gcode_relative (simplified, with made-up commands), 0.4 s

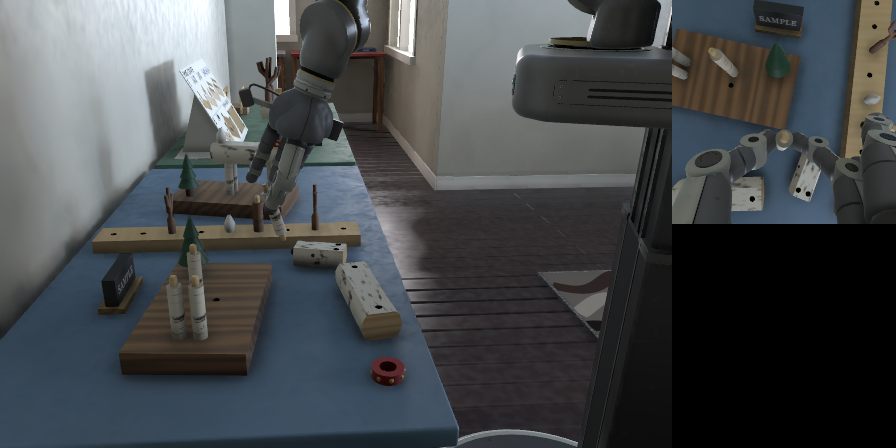R 519 128 152, 33 16 -93, 44 -90 0, 12, tips 0 -19 175, 30 101 175, 0 16 178, -30 96 176. Camera 164 927 438, 28 -89 -36, -96 -30 0

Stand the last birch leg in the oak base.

G91 G1 X19.2 Y89.8 Z-3.8 A4.3 B-8.5 C-11.2 S0.0
